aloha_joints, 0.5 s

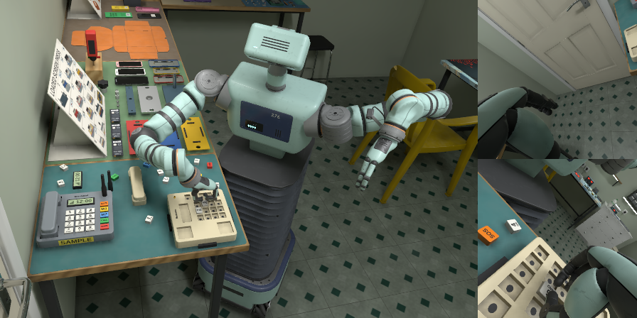R joints 68 36 -35 96 -122 122 78, 454 -63 43, 0 0 -100, -61 79 0, 3, tips 15 27 90, 15 49 92, 6 37 62. L joints 86 130 -44 125 142 -80 40, 378 361 273, 1 0 -100, -98 19 0, 81, tips 13 10 103, 18 -89 104, 3 -90 105. Torso joints 168. Base. Camera 1299 288 933, -76 -23 -61, -38 92 11
[1.507, 2.275, -0.772, 2.190, 2.478, -1.397, 0.703, 1.00, 0.013, 0.010, 0.103, 0.018, -0.089, 0.104, 0.003, -0.090, 0.105, 1.189, 0.636, -0.618, 1.676, -2.131, 2.125, 1.359, 0.04, 0.015, 0.027, 0.090, 0.015, 0.049, 0.092, 0.006, 0.037, 0.062, 0.168, 0.000, 0.000, 0.000]

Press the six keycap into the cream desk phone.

[1.506, 2.272, -0.771, 2.189, 2.476, -1.398, 0.705, 1.00, 0.013, 0.010, 0.103, 0.018, -0.089, 0.104, 0.003, -0.090, 0.105, 1.167, 0.632, -0.632, 1.668, -2.139, 2.101, 1.347, 0.00, 0.015, 0.030, 0.089, 0.016, 0.045, 0.091, 0.006, 0.037, 0.061, 0.168, 0.000, 0.000, 0.000]
